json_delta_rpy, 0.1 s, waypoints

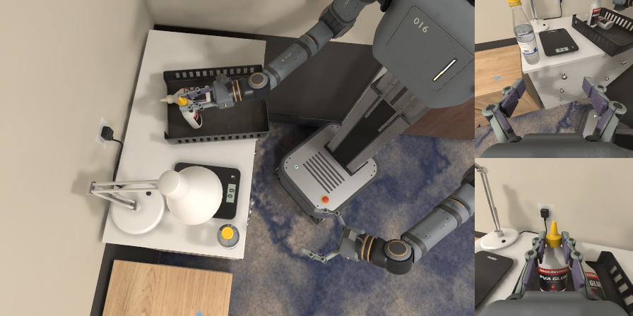R 546 -382 1111, 87 -47 -12, -48 -88 -2, 28. L 504 141 1092, 44 -77 -47, -87 -50 0, 102. Camera 721 95 2077, -19 -23 -95, -78 62 0

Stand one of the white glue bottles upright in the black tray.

{"right": {"position": {"x": -22.5, "y": 14.5, "z": 4.8}, "rotation": {"roll": -1.2, "pitch": -1.7, "yaw": 0.9}, "grip": 0.17}, "left": {"position": {"x": 0.5, "y": -0.3, "z": 0.0}}}
